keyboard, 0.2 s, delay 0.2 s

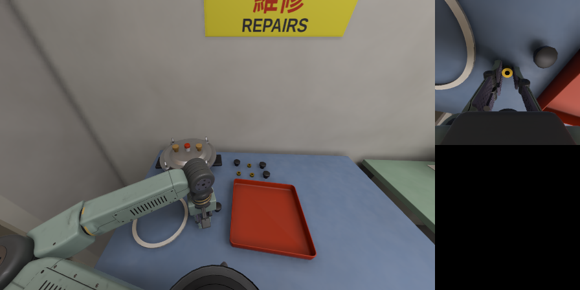R -50 542 255, 0 100 0, 97 0 24, 21. Base. Camera 561, 0 61 79, 100 0 0

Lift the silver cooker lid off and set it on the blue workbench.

> a1 r5 z9
